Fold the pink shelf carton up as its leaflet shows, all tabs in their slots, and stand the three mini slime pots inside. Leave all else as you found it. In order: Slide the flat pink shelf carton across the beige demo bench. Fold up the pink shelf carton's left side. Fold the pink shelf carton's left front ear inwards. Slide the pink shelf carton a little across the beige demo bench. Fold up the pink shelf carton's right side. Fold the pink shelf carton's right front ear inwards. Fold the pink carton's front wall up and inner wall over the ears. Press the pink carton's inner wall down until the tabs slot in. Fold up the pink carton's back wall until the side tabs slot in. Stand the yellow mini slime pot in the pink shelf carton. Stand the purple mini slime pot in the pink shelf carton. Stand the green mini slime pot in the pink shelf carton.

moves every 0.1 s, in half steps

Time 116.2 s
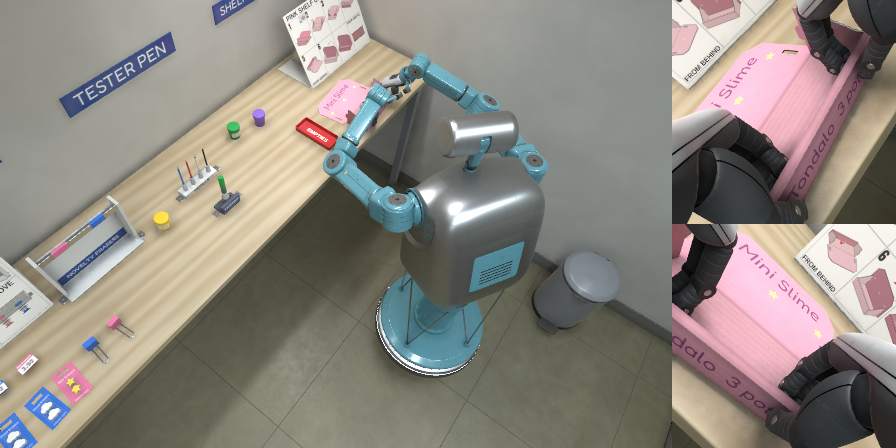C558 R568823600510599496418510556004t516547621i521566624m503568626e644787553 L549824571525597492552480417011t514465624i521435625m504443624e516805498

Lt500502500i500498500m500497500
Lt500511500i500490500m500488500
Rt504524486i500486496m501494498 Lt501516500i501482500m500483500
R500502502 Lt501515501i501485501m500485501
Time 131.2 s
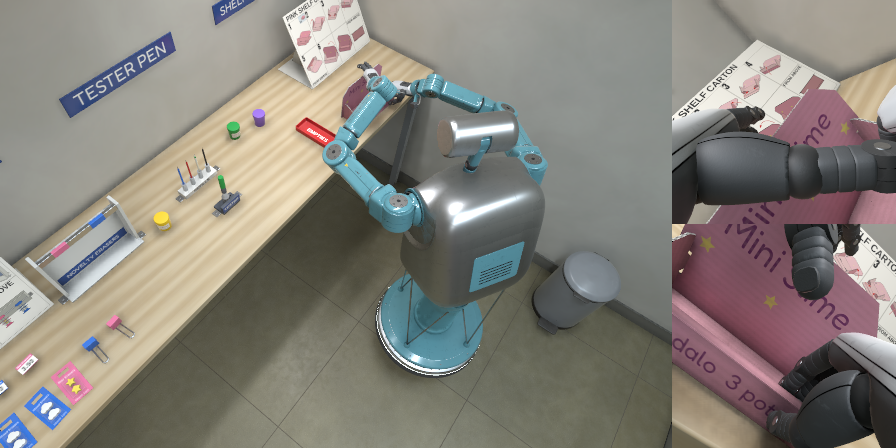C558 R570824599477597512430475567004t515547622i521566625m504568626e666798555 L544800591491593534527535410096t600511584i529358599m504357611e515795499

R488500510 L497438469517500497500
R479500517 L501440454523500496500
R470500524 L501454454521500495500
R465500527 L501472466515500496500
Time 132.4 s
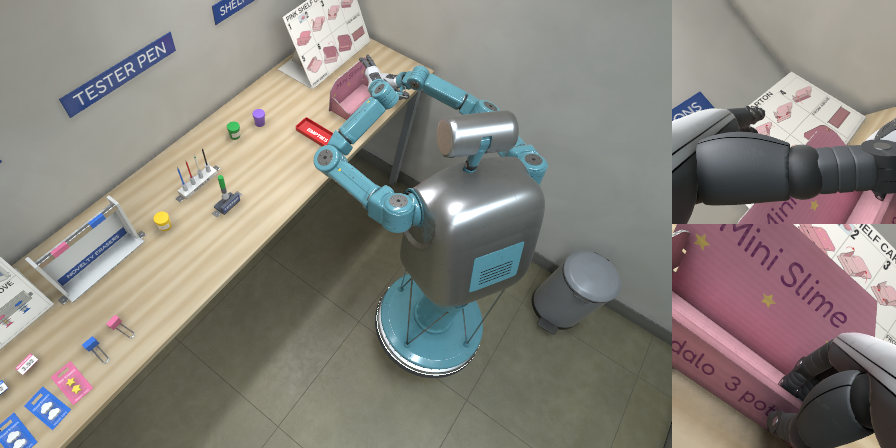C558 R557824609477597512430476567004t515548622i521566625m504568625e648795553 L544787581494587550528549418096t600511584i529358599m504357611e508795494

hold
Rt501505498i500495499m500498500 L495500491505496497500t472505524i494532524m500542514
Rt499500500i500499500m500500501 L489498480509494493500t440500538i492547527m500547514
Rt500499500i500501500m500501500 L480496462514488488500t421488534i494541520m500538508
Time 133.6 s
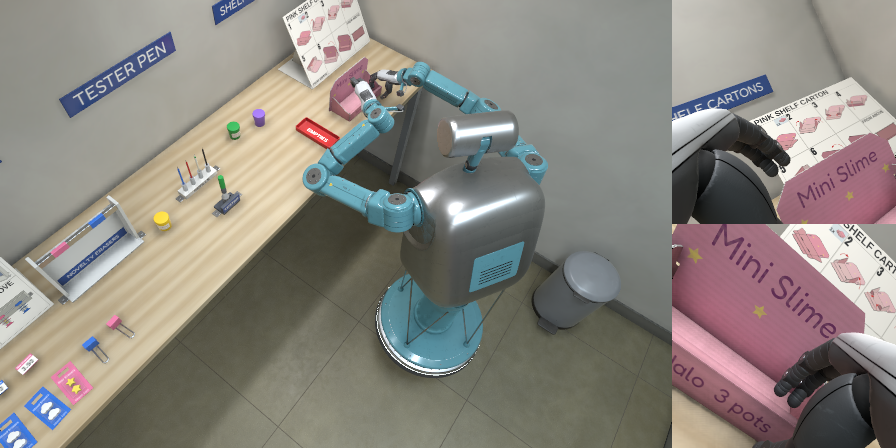C558 R557818609477597512430475567045t514520624i522580626m504581625e648793553 L536785565498574567551558437068t515495624i521412626m504411625e499804482

R500448500i499496500m500496500e496464501 Lt500494500i500503500m500502500
R500456500t500498500i500497500m500496500 Lt500501500i500498500m500499500
R500470500
R500486500
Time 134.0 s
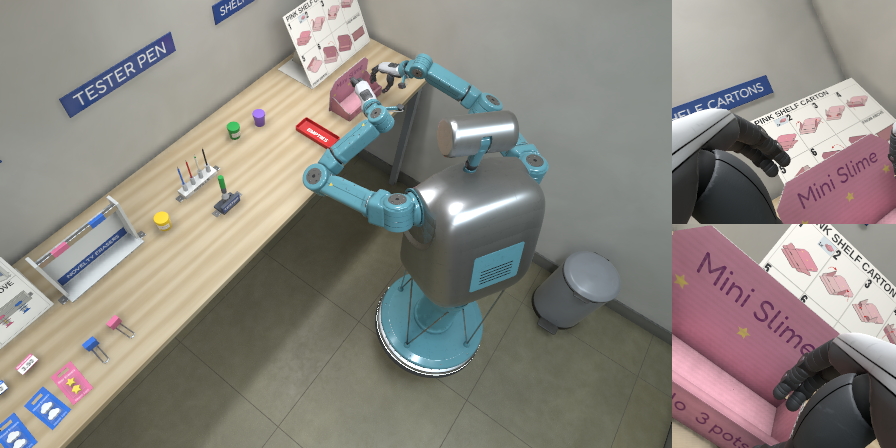C558 R557810609477597512430476567044t515517624i521577626m504576625e647787553 L536784565498574567551558437069t515495624i521411626m504411625e499804482

hold
hold
hold
Le518528511
L502500500e541558521
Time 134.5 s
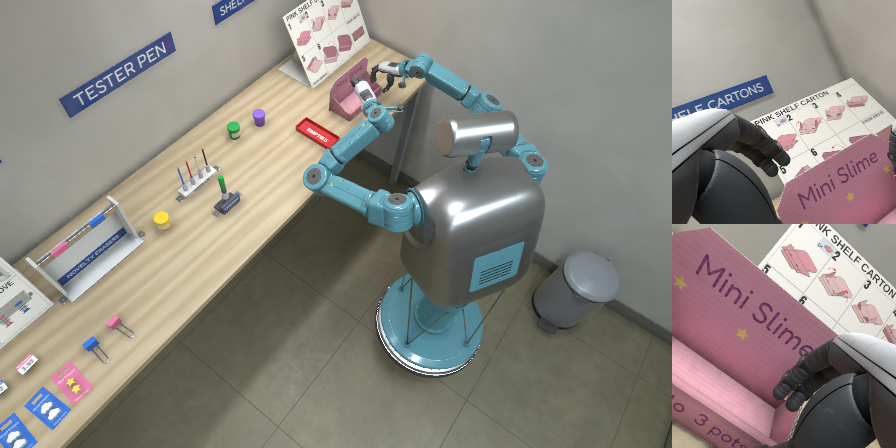C558 R557810609477597512430476567044t515517624i521577626m504576625e647787553 L536784565498574567551558437070t515495624i521411626m504411625e500806482

Le557570525
Le563566524
Le569564525
Le577558525
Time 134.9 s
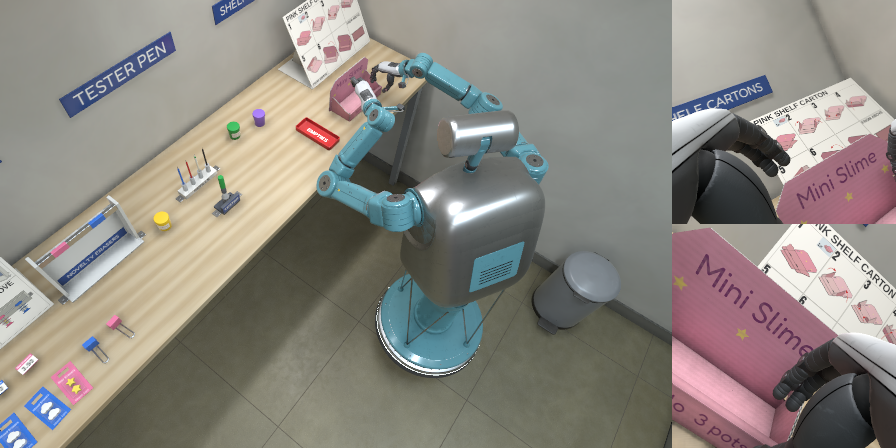C558 R557810609477597512430476567044t515517624i521577626m504576625e647787553 L536784565499574567551558437070t515495624i521411626m504411625e513820488

Le583552524
L500500500e588544522
Le592538521
Le585526516
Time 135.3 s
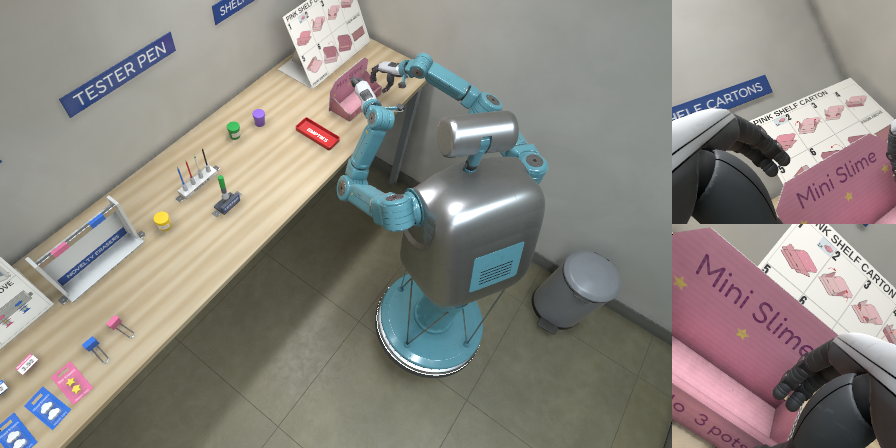C558 R557810609477597512430476567044t515517624i521577626m504576625e647787554 L536784565499574567551558437070t515495624i521411626m504411625e531829493

L500502500
hold
hold
hold
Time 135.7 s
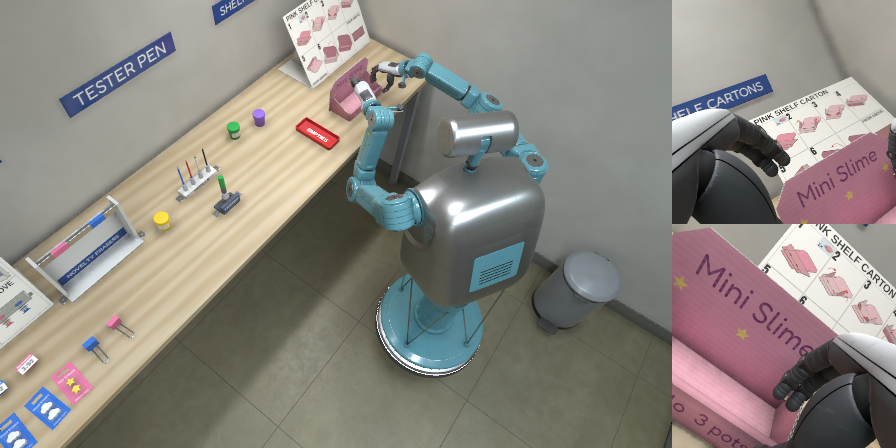C558 R557810609477597512430476567044t515517624i521577626m504576625e647787553 L536785565498574567551558437070t515495624i521411626m504411625e537831493

hold
R510488500495504505500t500497500i500503500m500503500 L497484491505492497500e493490507
R522474500490510511500t500492500i500508500m500509500 L495468483509486493500e480480509
R536458502485516516500t500487500i500513500m500514500 L492456472512478490500e478472513
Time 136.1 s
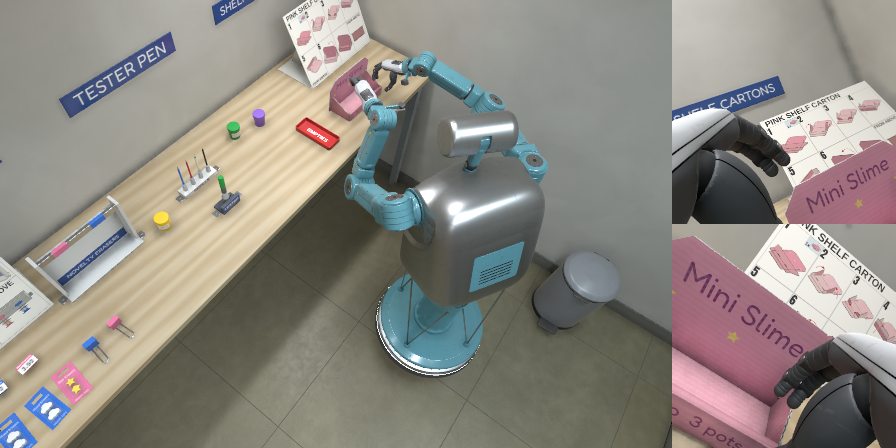C558 R560807609473596508434475571055t515512625i521582626m504582625e650786554 L535780563496571570557559443070t515495624i521411626m504411625e535829494

R544448501481518519500t500485500i500514500m500515500 L489452466516472488500e492474515
R549442500478520523500 L490458462518470487500e506482515
R551442500476522524500 L492470462518468487500
R551442500476522522500 L490480462518468487500
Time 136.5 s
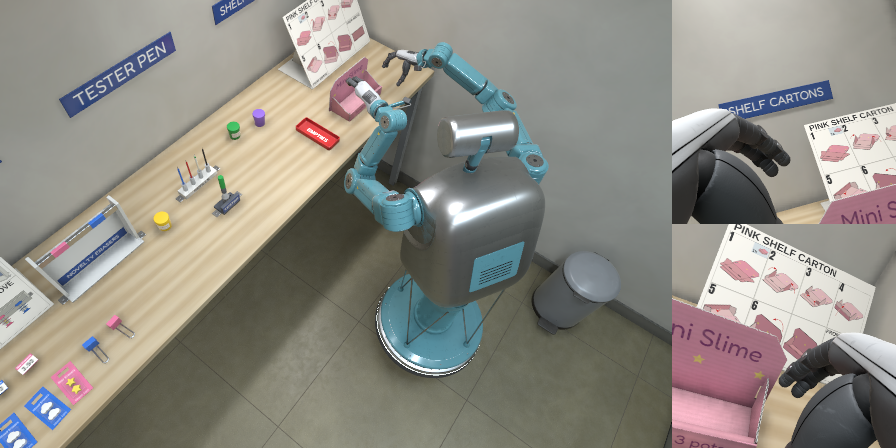C558 R569794608458591499450478584079t515499624i521593626m504594625e660785556 L533772555486563577573559465070t515495624i521411626m504411625e535825497

R551442500476522522500 L490490462518468487500
R549442500478522523500 L488502462518468487500
R549444500478520525500 L490512464518468487500
R549444500476520524500 L490522464518468487500
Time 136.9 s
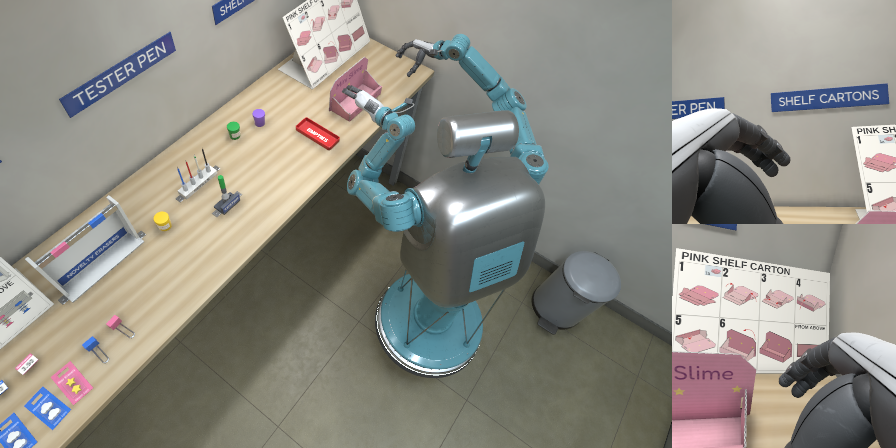C558 R579782608442581492467486593080t515499624i521594626m504594625e669784557 L530773548474554580584554491070t515495624i521411626m504411625e538827496

R551444500476522522500 L492528464518468487500e507524483
R549444498478522521500 L490536464519468485500
R545450499480520521500e535486498 L490540464519468485500e518536475
R535460499483514518500 L490546464516468486500e525542470
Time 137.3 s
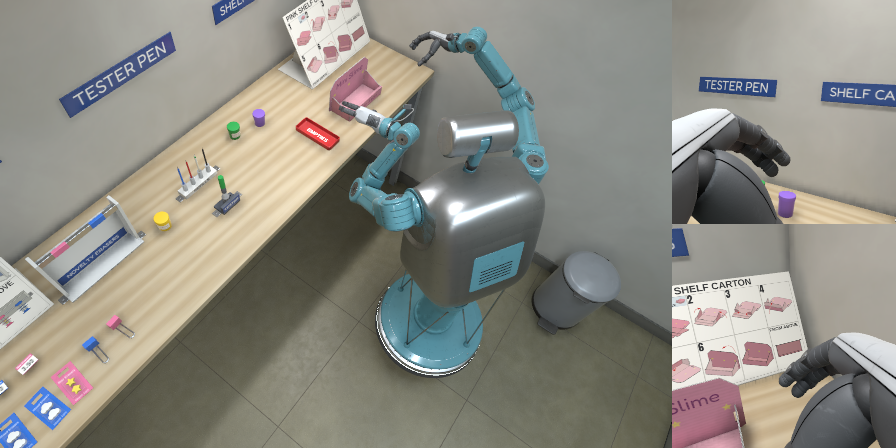C558 R588771608429570490483497598080t515499624i521594626m504594625e676782556 L527780540460546580588544518070t515495624i521411626m504411625e540834492

R522472500488510512500 L490550464516468486500e524542465
R510486500 L488554464518468487500e526544462
R504496499 L489556466518468487500e525540459
L491556466516468486500e519534460
